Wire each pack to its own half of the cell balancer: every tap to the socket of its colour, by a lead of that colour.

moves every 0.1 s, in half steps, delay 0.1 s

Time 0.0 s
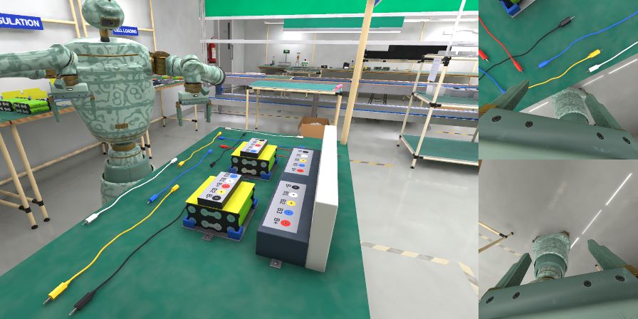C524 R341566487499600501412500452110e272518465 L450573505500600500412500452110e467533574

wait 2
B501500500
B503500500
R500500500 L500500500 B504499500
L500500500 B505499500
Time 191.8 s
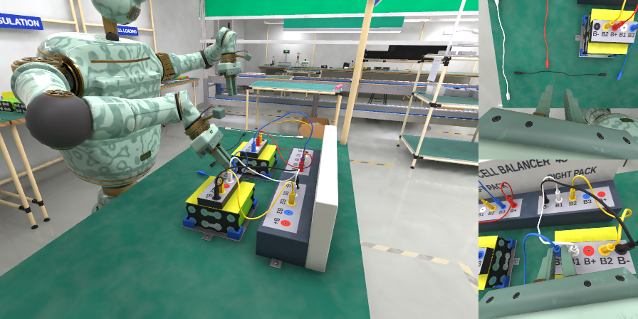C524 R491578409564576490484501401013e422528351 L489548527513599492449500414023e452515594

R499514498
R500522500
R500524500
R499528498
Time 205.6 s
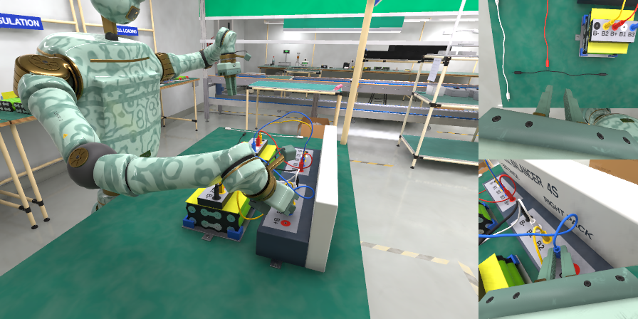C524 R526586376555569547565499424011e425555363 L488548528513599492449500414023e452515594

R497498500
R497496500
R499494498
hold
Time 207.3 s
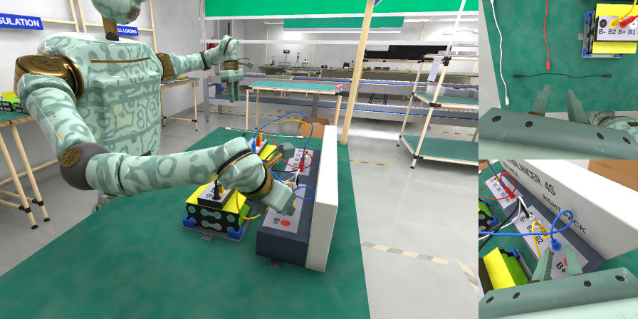C524 R523583371553571546565500424025e423553359 L491557529512599492446500416032e451517595

R458442441500502500500 L514546507518506524500
R442432450497506503500 L510534505521506527500e554490465
R429432466495512507500 L508530506521506527500e550488466
R422440483492518512500 L506528508521504527500
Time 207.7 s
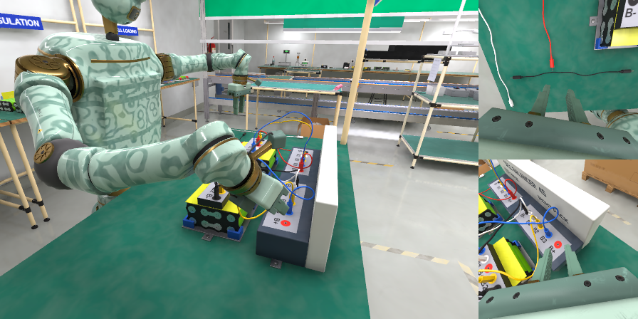C524 R515572359554572544564499423025e416548352 L495569531495600504441500419032e459518589

R420452495490524516500 L508528506521502527500
R416456503490528519500 L510528505521502527500
R414460507490528519500 L508530506521502527500
R415462512491528521500 L508530506522502526500
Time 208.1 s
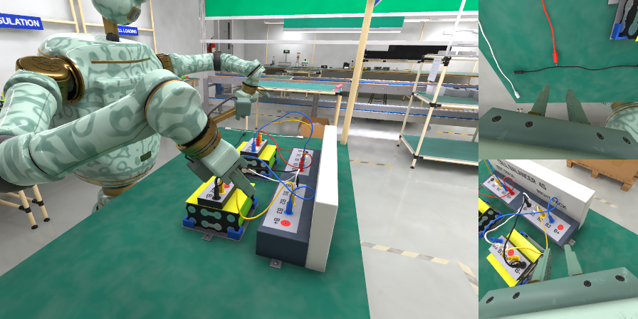C524 R497561356552580529549500413025e401543341 L497575532474595519439500421032e470516580

R417464513493528522500 L510530505522500526500
R415466512494530521500 L510530505521500527500
R415466512495530522500 L508530506521500527500
R415464512497528524500 L508532506519500523500
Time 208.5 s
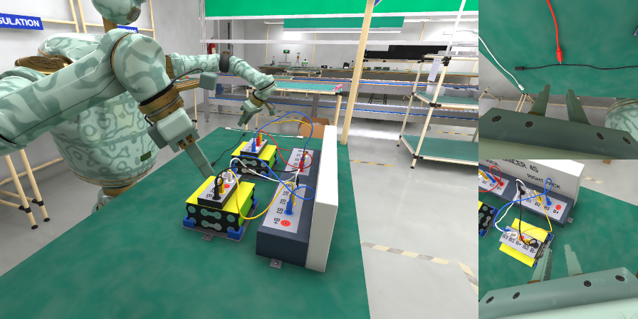C524 R479553359544589513529499404025e389533336 L499582533455582534439500421032e479517568

R415464512498528523500 L508536506516500518500
R415466512498528523500 L508534506508500509500
R414468513498530523500 L507530505
R408474515501528523500 L503518503
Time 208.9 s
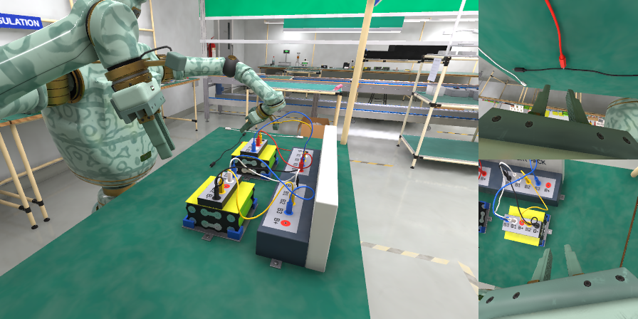C524 R460545361531595502508500400025e382523334 L502590535444571543439500420032e485521557

R402484515503526521500 L501506502
R411504510503518516500
R428520509501510510500 L500498500500500500500
R448528507
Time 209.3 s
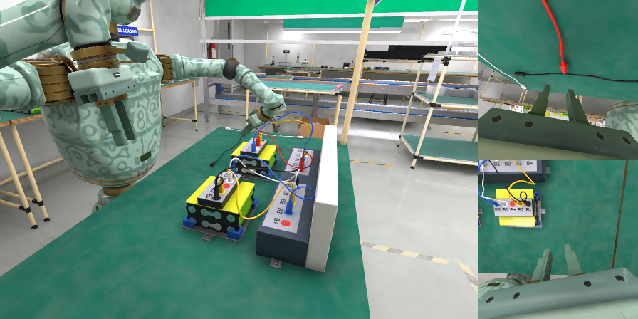C524 R441542363518598498490500401025e372518333 L502592535444571543439500421032e485523557

R468526506
R484516503501500502500
R496504501
hold
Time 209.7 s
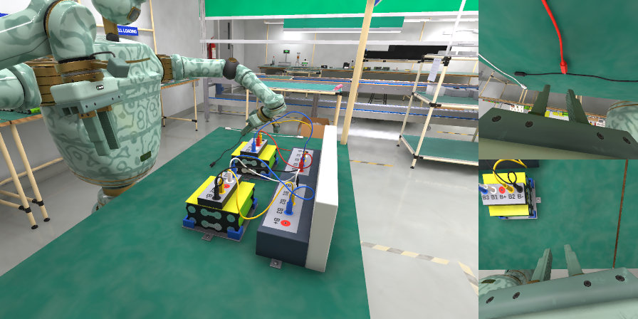C524 R433547364515599498487500401025e364518334 L502592535444571543439500421032e485523556

hold
L499526498500506500497
L500550497500512500500
L502554499500510500500
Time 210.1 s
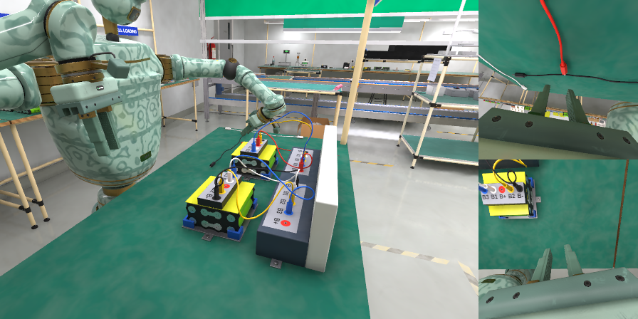C524 R433547364515599498487500401025e364518334 L502595535445571544438500422029e485525556

L502546499
L500532500
L498520501
L498510501
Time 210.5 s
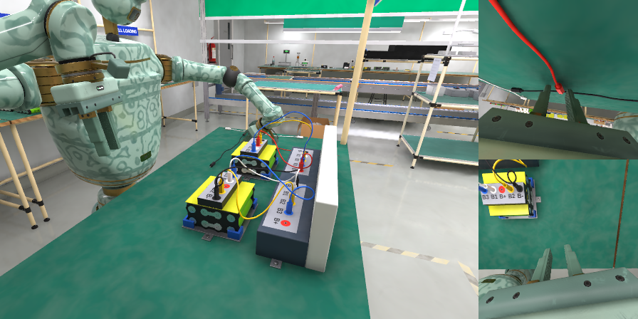C524 R433547364515599498488500401025e364519334 L503605535446571546434500424029e486532553

hold
L498506501500502500471
hold
hold
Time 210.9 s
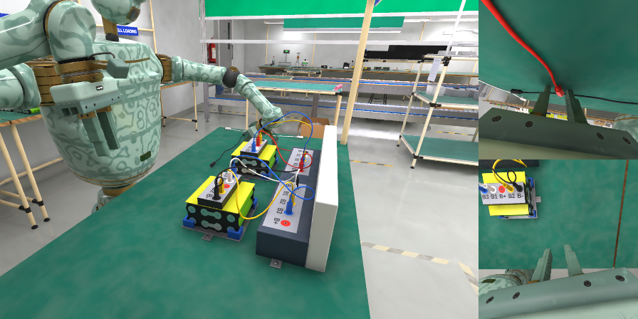C524 R433547364515599498488500401025e364518334 L503605535447570547434500425020e486532553

hold
hold
hold
hold
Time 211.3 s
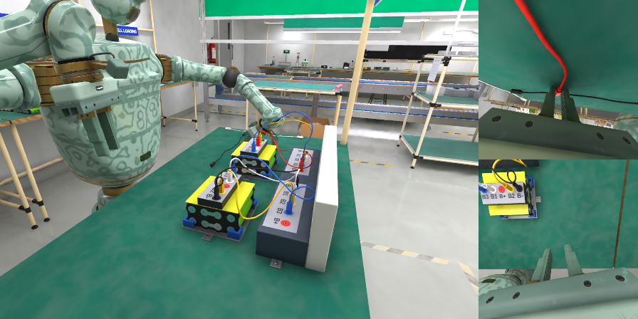C524 R433547364515599498488500401025e364519334 L503605535447570547434500425012e486532552

hold
L497480503499498498500
L494454502497496497500
L491430505492488491500e484456546
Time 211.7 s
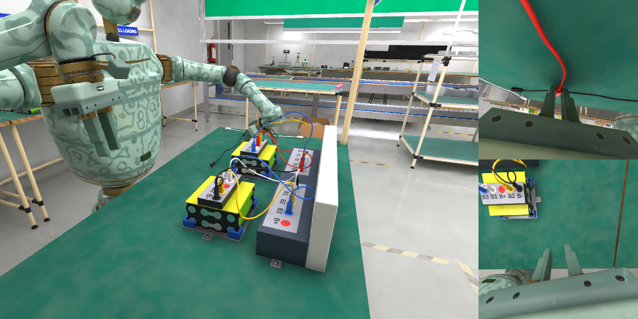C524 R433547364515599498488500401025e364519334 L502602535447571546434500424012e486531553

L487422506488480486500e471454564
L485426507484474482500
L482438507484472482500
L482440507486472480500
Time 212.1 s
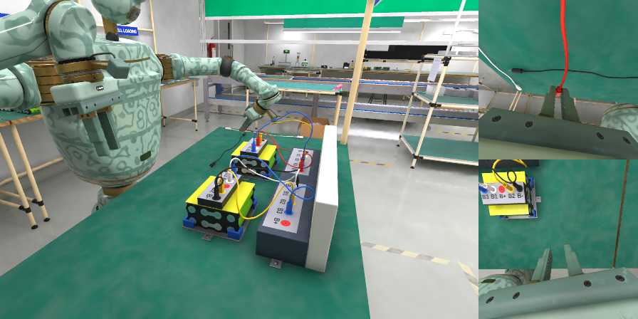C524 R433547364515599498488500401025e364518334 L500587536451581531447500415012e480521566

L482442507487472479500
L482442507487472479500
L481444508489472478500
L479444510490472477500
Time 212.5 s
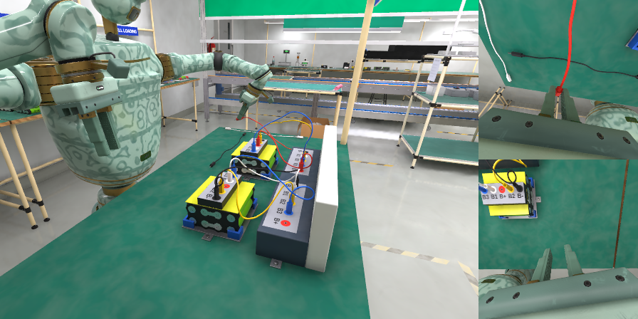C524 R433547364515599498488500401025e364518334 L496574538461591512466498406012e469516581

L479444510492474478500
L478446508493474477500
L478446505495474475500
L477446501496472477500
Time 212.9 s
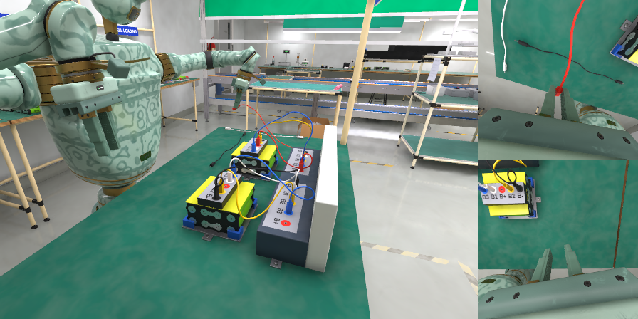C524 R433547364515599498488500401025e364518334 L491562539478597500486497401012e456515591

L475448495496472477500
L475448490498474476500
L472448482499474477500
L463444463500478482500
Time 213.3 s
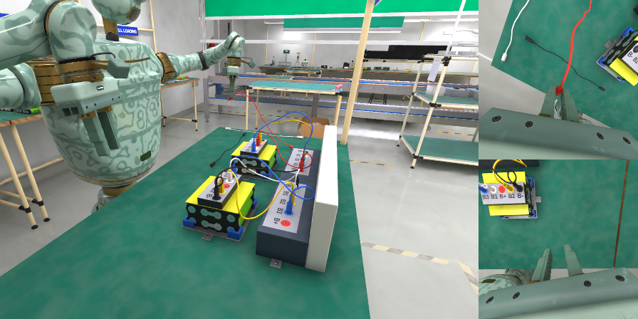C524 R433547364515599498488500401025e364518334 L486550538497600495506495400012e448517596

L456442443501484486500
L455450423502492493500
L456462411
L458472404
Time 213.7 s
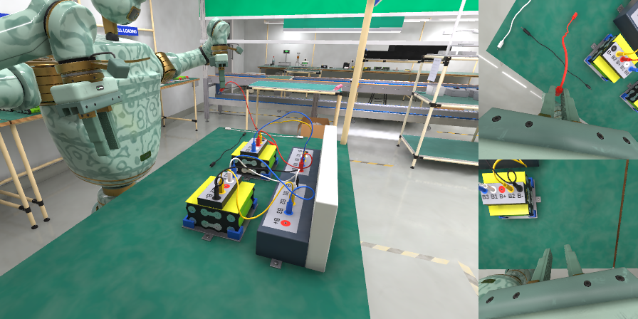C524 R433547364515599498487500401025e364518334 L477539524507600496515495401012e452510593

L458480399e558426435
L459484396e556426421
L461486396
L461490396
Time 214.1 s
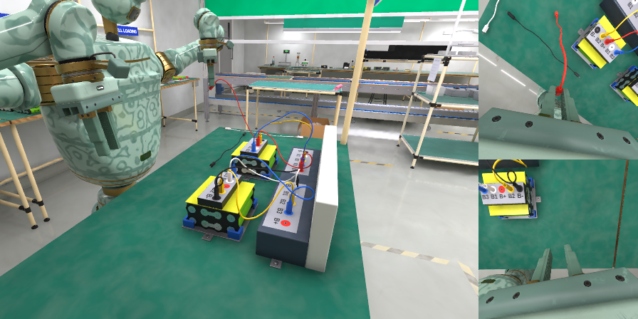C524 R433547364515599498487500401025e364518334 L468535503507600497515496401012e465494578

L461492396
L461494396
L462496393
L462498393e521468382
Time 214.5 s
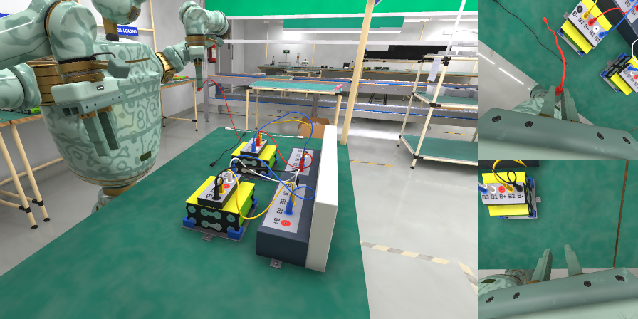C524 R433547364515599498487500401025e364518334 L459533480507600497515496401012e474481555

L463498392e512474382
L464498394e501478384
L463500395e492484386
L463502392e486490385
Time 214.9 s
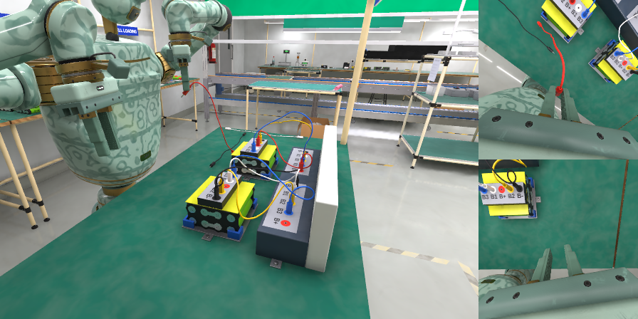C524 R433547364515599498487500401025e364518334 L452532458506600497515496401012e476474529

L466502392497502497500e478494388
L469504393499506490500
L474508393501510483500
L485512390503514476500
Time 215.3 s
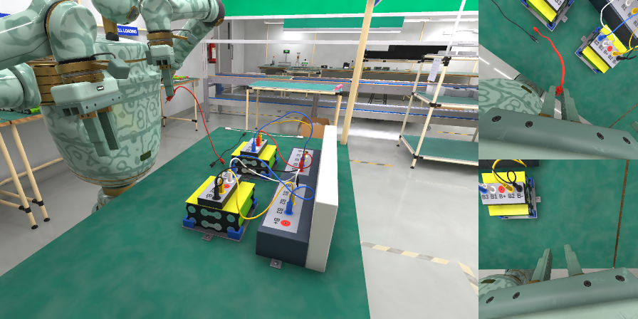C524 R433547364515599498487500401025e364518334 L445533435511599497513496401012e470472505

L493514396502516472500
L497512434500510482500
hold
L502500499499502498500
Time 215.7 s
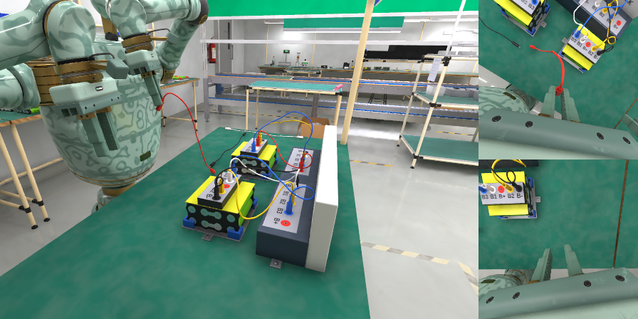C524 R433547364515599498488500401025e364518334 L443535418526597498505497400012e458472485

hold
L500500494
L515512466501506489500e492520470
L534528432502514475500
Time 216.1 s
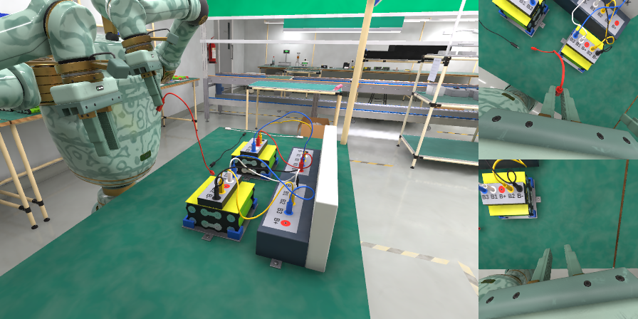C524 R433547364515599498488500401025e364518334 L444536417527596498503497400012e458473484

L557542428501518467500
L577548442499518464500
L589554463497518466500
L593558473497518466500
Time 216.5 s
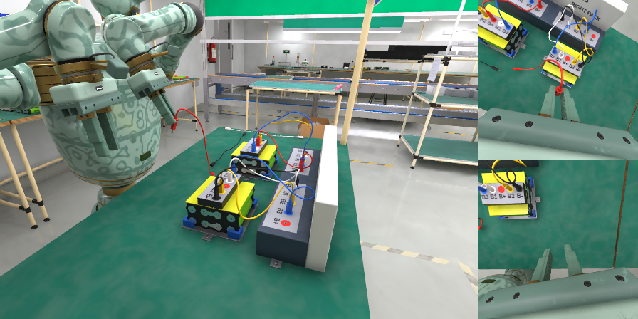C524 R433547364515599498488500401025e364518334 L457545403548587494490499400012e455481473

L590564476495518467500
L581568478495518470500e532558494
L568566481496514477500e537570497
L557564483497508487500e538582502
